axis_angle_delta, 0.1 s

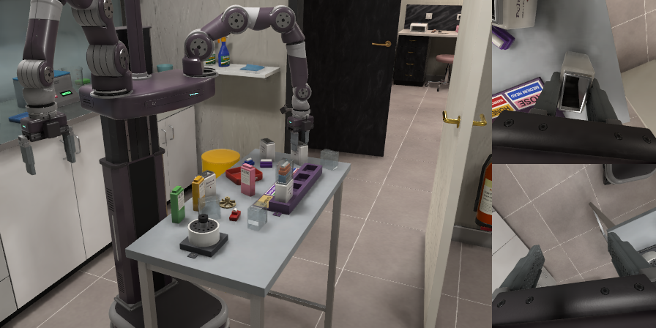R 245 -495 263, 0 0 -100, 0 100 0, 94. L 330 450 70, -1 0 -100, 27 96 0, 39. Base. Camera 1335 -962 696, -62 68 -38, 74 67 -1

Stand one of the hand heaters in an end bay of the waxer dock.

right position: 0.0 0.0 0.0; rotation: 0.72 0.70 -0.01 0.1
left position: 0.1 0.0 0.4; rotation: 0.02 0.09 -1.00 0.5; gripper: 2.8
base: 0.0 0.0 0.0
